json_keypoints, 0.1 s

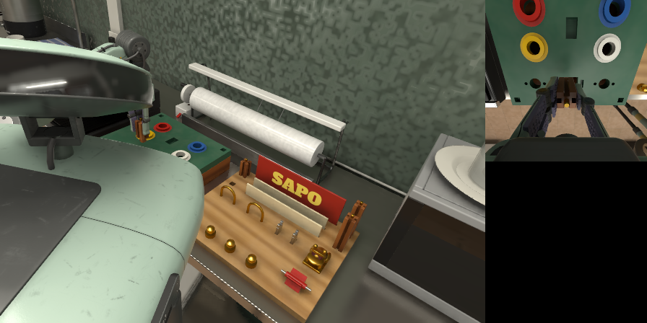R 647 128 181, 0 -1 -100, -47 -88 1, 27. Base. Camera -147 -266 704, 80 7 -59, 16 -98 11
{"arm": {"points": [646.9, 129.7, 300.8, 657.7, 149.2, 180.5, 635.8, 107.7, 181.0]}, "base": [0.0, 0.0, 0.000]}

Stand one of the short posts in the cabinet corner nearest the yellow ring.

{"arm": {"points": [647.0, 184.3, 301.8, 655.6, 200.3, 181.7, 638.2, 167.3, 181.9]}}
